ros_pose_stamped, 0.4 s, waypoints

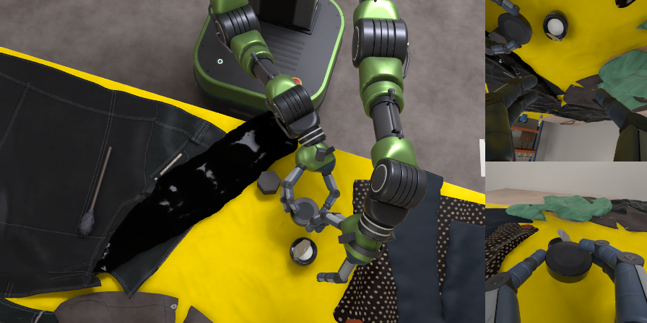R 746 286 83, 96 13 -24, 17 -97 15, 51, tips 0 -35 145, 12 25 145, -12 40 147. L 864 332 210, 17 -50 -85, 91 41 -5, 78, tips 0 48 146, 12 -47 147, -12 -47 147. Camera 1182 262 1398, -35 -10 -93, -31 95 1
right_pose: {position: {x: 0.7461, y: 0.2865, z: 0.0827}, orientation: {x: 0.778, y: 0.114, z: 0.618, w: 0.006}}
right_gripper: {position: 0.0510}
right_thumb: {thumb_x: 0.0000, thumb_y: -0.0353, thumb_z: 0.1452}
right_index: {index_x: 0.0115, index_y: 0.0254, index_z: 0.1451}
right_middle: {middle_x: -0.0115, middle_y: 0.0402, middle_z: 0.1469}
left_pose: {position: {x: 0.8636, y: 0.3321, z: 0.2097}, orientation: {x: 0.516, y: 0.811, z: -0.171, w: 0.217}}
left_gripper: {position: 0.0784}
left_thumb: {thumb_x: 0.0000, thumb_y: 0.0483, thumb_z: 0.1461}
left_index: {index_x: 0.0115, index_y: -0.0471, index_z: 0.1468}
left_middle: {middle_x: -0.0115, middle_y: -0.0471, middle_z: 0.1468}

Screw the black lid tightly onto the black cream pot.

right_pose: {position: {x: 0.8303, y: 0.2666, z: 0.1060}, orientation: {x: 0.750, y: 0.226, z: 0.616, w: -0.087}}
right_gripper: {position: 0.0359}
right_thumb: {thumb_x: 0.0000, thumb_y: -0.0259, thumb_z: 0.1438}
right_index: {index_x: 0.0115, index_y: 0.0258, index_z: 0.1457}
right_middle: {middle_x: -0.0115, middle_y: 0.0236, middle_z: 0.1445}
left_pose: {position: {x: 0.8636, y: 0.3324, z: 0.2096}, orientation: {x: 0.516, y: 0.811, z: -0.171, w: 0.217}}
left_gripper: {position: 0.0789}
left_thumb: {thumb_x: 0.0000, thumb_y: 0.0486, thumb_z: 0.1461}
left_index: {index_x: 0.0115, index_y: -0.0475, index_z: 0.1468}
left_middle: {middle_x: -0.0115, middle_y: -0.0475, middle_z: 0.1468}
